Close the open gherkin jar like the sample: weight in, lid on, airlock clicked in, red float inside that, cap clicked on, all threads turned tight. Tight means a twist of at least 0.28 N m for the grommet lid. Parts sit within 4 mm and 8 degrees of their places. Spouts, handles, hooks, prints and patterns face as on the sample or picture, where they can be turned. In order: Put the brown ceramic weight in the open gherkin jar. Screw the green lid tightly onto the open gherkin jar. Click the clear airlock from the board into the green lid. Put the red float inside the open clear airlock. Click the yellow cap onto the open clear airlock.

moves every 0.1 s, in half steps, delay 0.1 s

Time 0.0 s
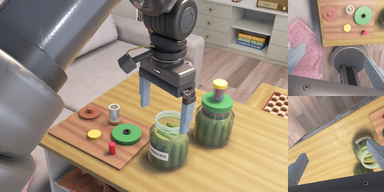C531 R515598392500600500435500576110e512491338 L456577470500600500565500424110e395497459

hold
B504500494
B512500482
B519499471
R508504501 L511502501 B519499471
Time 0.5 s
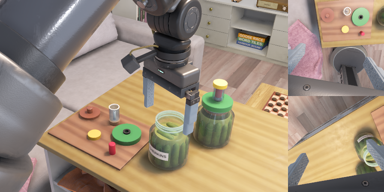C531 R519598391501600500438500578110e514491337 L461577470501600500562500422110e399497461

B511500484
L497498500
L482494496
hold
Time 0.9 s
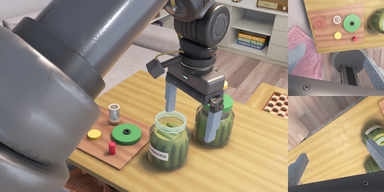C531 R527599389499600500441500581110e519491335 L474578471499600500559500419110e412497464

hold
hold
hold
hold
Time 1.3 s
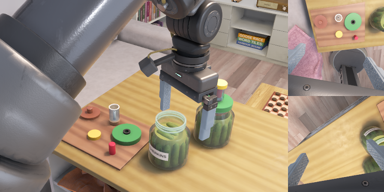C531 R526599389500600500441500581110e519491335 L472577470500600500559500419110e411497464

hold
hold
hold
L499520506500500500460
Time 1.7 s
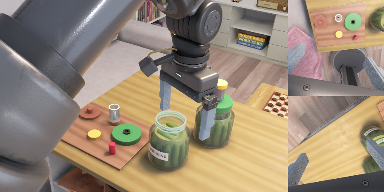C531 R525598388500600500441500581110e519491335 L471577470500600500559500419110e411497464

L496540511500500500460
L485566517500500500460
L479584522500500500460
L475600527500500500460e491554530
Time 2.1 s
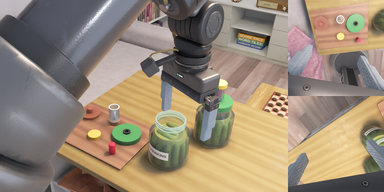C531 R526598388500600500441500581110e519491335 L470587472500600500559500419079e410501467

L477604529500500500471e491558530
L478604527e489574534
L478604527e486582534
L478604527e488588530
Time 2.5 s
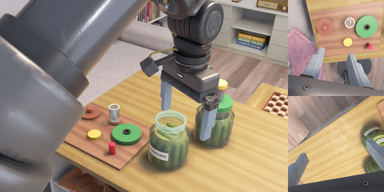C531 R526598388500600500441500581110e519491335 L465608478500600500559500419042e408514473

L478606527
L479606525
L480604523e496578514
L482602519
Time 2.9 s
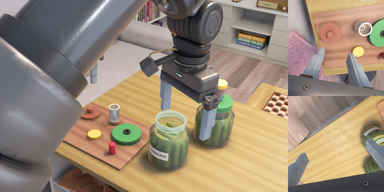C531 R526598389500600500441500581110e519491335 L461630484500600500559500419042e407531478

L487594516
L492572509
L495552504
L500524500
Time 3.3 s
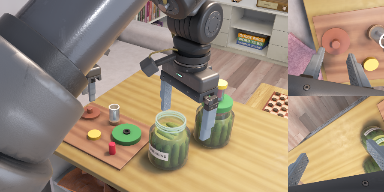C531 R526598389500600500441500581110e519491335 L458648487500600500559500419042e407544480

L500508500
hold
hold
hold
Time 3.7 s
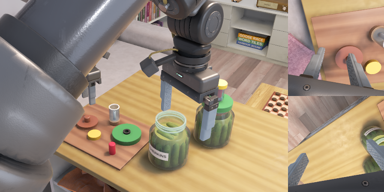C531 R526598388500600500441500581110e519491335 L458650487500600500559500419042e408547480

hold
L501502482
L500506462
L500514442
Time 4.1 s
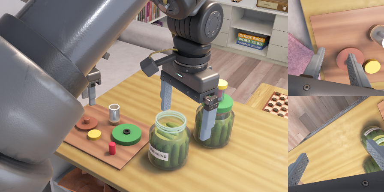C531 R526598389500600500441500581110e519491335 L458650485500600500559500419042e407547480

L501520433e508508497
L500532442
L500542462
L499542483e503542498
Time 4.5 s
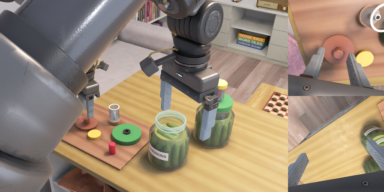C531 R526598388500600500441500581110e519491335 L458656473500600500559500419042e409549479

L499530496e494536499
L497518500
hold
hold
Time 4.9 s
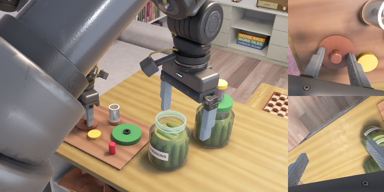C531 R526598389500600500441500581110e519491335 L458661472500600500559500419042e409555479

hold
hold
hold
L500498500500500500460
L500498500500500500460
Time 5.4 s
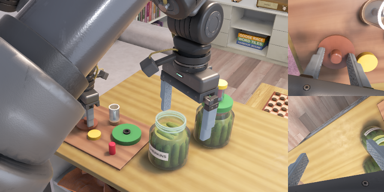C531 R526598389500600500441500581110e519491335 L458661472500600500559500419042e409556479

L500500500500500500460
L500500500500500500462
hold
hold
